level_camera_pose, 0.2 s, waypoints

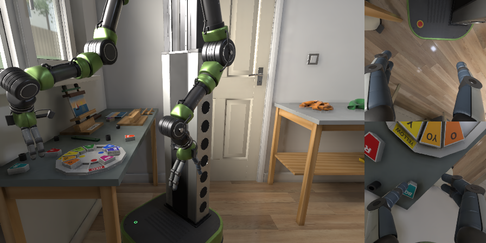R -503 273 627, 8 100 -3, 73 -7 -68, 68, tips 0 -45 145, 12 40 146, -12 40 146. L 17 423 704, 0 100 0, 74 0 68, 126, tips 0 75 145, 12 -74 147, -12 -74 147. Base. Camera 1089, 0 26 96, 100 1 0
R374568407508600497573493432068t500500500i500500500m500500500 L504606426500600500574500568126t500500500i500500500m500500500 B500500500

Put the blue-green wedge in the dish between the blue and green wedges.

R365569407507600500597493478068t500502500i500502500m500502500
